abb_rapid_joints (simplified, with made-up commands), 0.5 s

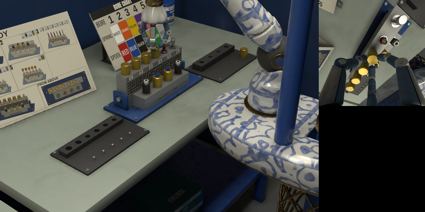R joints -38 35 -55 99 32 63 150, 524 -11 180, 1 1 -100, -100 -5 -1, 27, tips 0 -21 146, 21 11 147, -17 10 146. Torso joints 544. Base. Camera -531 1280 938, 54 -67 -52, -78 -62 -1
MoveAbsJ [-38.1,34.6,-54.7,98.9,32.1,62.9,150.3], v10, fine, tool0;
g_MoveTo 27.1;
Set_thumb [0.0,-21.3,145.9];
Set_index [21.0,10.9,146.6];
Set_middle [-16.9,10.1,145.9];
Set_torso [544.0];
Set_base [0.0,0.0,0.0];

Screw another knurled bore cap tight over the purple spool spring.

MoveAbsJ [-27.8,28.8,-39.0,98.5,20.9,60.0,92.1], v150, fine, tool0;
g_MoveTo 34.2;
Set_thumb [0.0,-25.1,145.7];
Set_index [22.2,13.0,146.2];
Set_middle [-21.6,12.5,146.0];
